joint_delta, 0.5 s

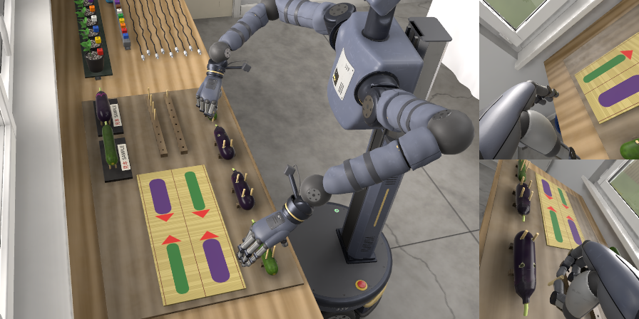R joints 65 56 -82 106 92 -41 -28, 499 -144 866, 4 10 -99, 37 92 11, 0, tips 17 36 107, 19 54 108, 6 44 70, -10 41 62, -21 40 56. L joints 7 121 -35 116 78 -22 47, 430 510 973, 0 0 -100, -97 -22 0, 96, tips 15 12 123, 21 -106 124, 4 -106 125, -13 -107 122, -28 -104 102. Torso joints 681. Base. Camera 653 1295 2042, -13 -71 -69, -99 12 6

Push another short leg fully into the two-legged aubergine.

R485478487558467493496501t500502499i500498499m500500500r500500500l500500500 L499499500499501500499500 B500500500
